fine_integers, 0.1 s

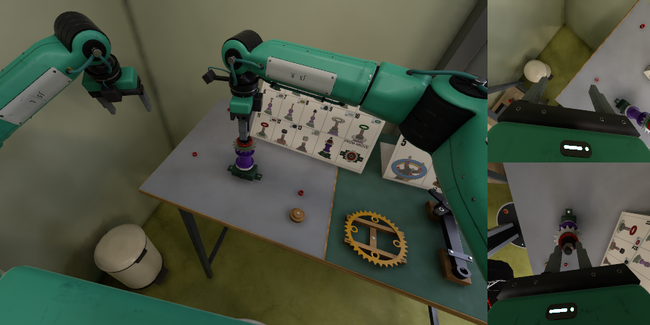R 600 113 178, -1 -2 -100, 100 1 -1, 29. L 583 436 223, 32 12 -94, 35 -94 0, 86. Base. Camera 134 19 561, 67 14 -73, 20 -98 0
60007,11281,17832,22030,22260,-309,2913,58279,43578,22294,-29852,-5312,-5216,8615,0,0,0

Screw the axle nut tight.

59954,11260,17805,15673,27202,-322,2913,58280,43571,22293,-29852,-5313,-5215,8616,-2,13,0
